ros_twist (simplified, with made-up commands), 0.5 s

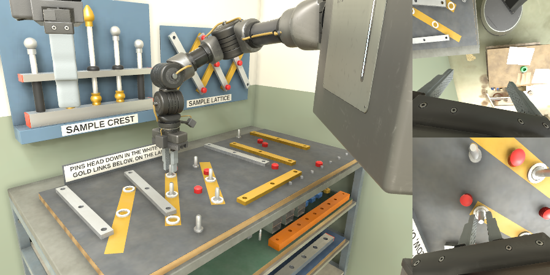R 496 -419 51, 0 0 -100, -87 49 0, 20. L 483 108 377, 0 0 -100, -54 84 0, 110. Camera 265 456 433, 13 -95 -30, -99 -14 1

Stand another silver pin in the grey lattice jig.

right_twist: {linear: {x: -0.019, y: -0.024, z: 0.059}, angular: {x: 0.00, y: 0.00, z: 0.05}}
right_gripper: {position: 0.020}
left_twist: {linear: {x: 0.000, y: 0.000, z: 0.000}, angular: {x: 0.00, y: 0.00, z: 0.00}}
left_gripper: {position: 0.110}
